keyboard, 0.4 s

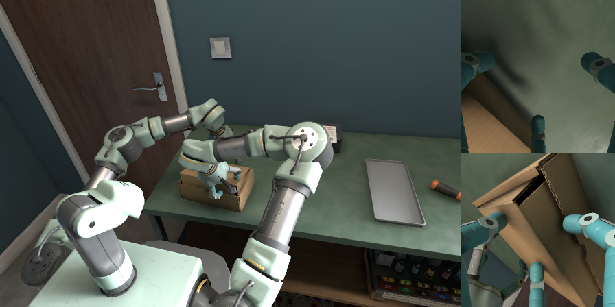R -82 649 702, 19 85 49, -96 26 -9, 70, tips 0 -45 147, 33 19 146, -40 22 147. L -72 674 887, 13 93 35, 33 -37 87, 100, tips 0 58 147, 50 -29 147, -51 -29 147. Base. Camera 1580, -5 61 79, 100 9 0

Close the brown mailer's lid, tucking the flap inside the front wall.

R> a2 f17 s6 k5 j2 z2 thumb 0 1 0 index -2 -1 0 middle 1 -1 0 L> x1
